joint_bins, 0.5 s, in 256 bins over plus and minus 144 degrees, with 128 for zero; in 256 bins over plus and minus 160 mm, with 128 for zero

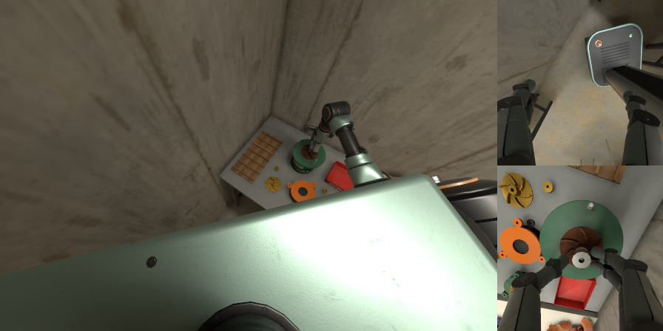R joints 9 29 87 29 -97 29, 459 -419 179, -1 0 -100, 86 -50 -1, 32, tips 0 -25 146, 12 24 147, -12 24 147. L joints -58 10 116 6 -58 80, 70 275 53, 0 0 -100, -27 -96 0, 126, tips 0 75 146, 12 -74 147, -12 -74 147. Torso joints 907. Base. Camera 111 -15 867, 42 -10 -90, -23 -97 0

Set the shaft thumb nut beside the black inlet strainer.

128 128 128 128 128 182 65 128 128 128 128 128 128 128 128 128 128 128 128 128 128 128 255 128 128 128 128 128 128 128 128 128 128 128 128 128
